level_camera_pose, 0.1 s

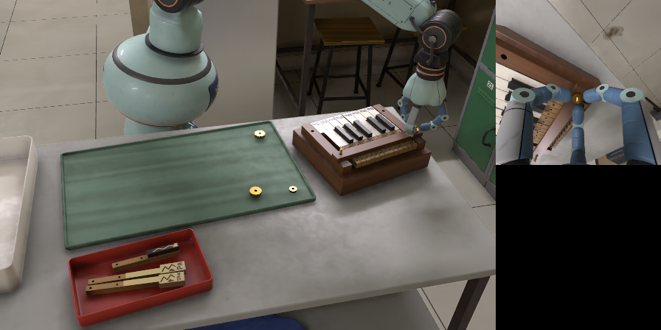R 409 730 1047, 0 100 0, 44 0 -90, 20, tips 0 -19 132, 15 8 132, -16 9 132. Base. Camera 818, 1 63 78, 100 -1 0
R602682512500600500544500410020t500500500i500500500m500500500 B500500500

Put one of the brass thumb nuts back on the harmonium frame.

R602682512500600500544500410025t500499500i503502501m498501501
